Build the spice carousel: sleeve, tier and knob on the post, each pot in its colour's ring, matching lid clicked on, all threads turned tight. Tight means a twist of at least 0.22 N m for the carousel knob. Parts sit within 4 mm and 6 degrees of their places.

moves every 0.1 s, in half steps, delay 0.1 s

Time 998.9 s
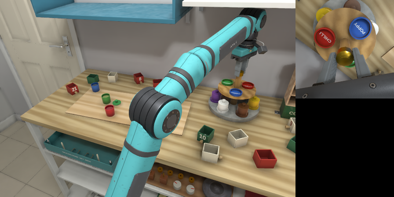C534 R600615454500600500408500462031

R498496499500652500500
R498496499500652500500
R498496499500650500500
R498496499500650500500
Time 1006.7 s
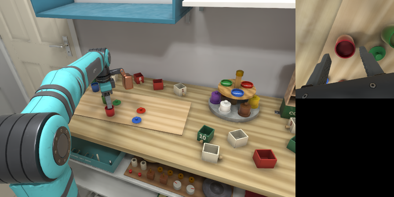C534 R448644448500600500466500594056

R500550500
R501548498
R501538498
hold
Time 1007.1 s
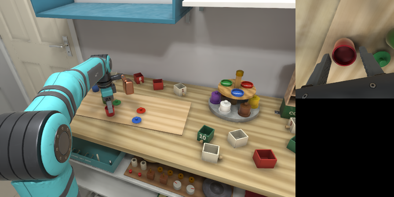C534 R448652448500600500466500594056

R499510497
hold
R501500498502500501460
R501498498502500501460
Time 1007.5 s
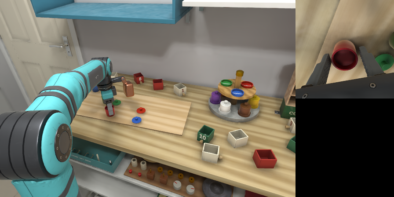C534 R448653448500600500466500594045

R501498498500500500460
R501498498500500500490
R501498498500500500490
R501498498500500500490
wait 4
R501480498
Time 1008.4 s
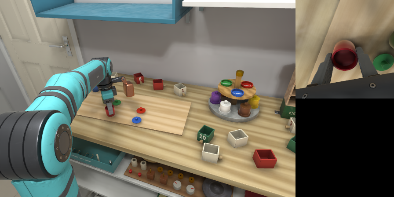C534 R448653448500600500466500594044

R507462499
R532440503500502500500
R560428507500504500500
R596436509500506500500
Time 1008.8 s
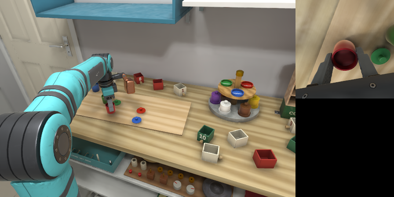C534 R452646449500600500467500594044

R623452514500508500500
R641470515501508498500
R648480516501510498500
R652484516501510498500
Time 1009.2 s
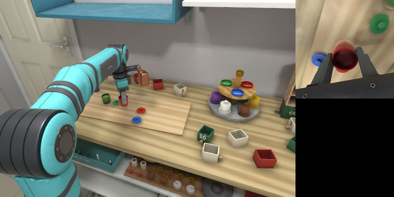C534 R472640451500600500471500596044

R652484516501510498500
R652484516501510498500
R652484516501510498500
R652482516500510500500
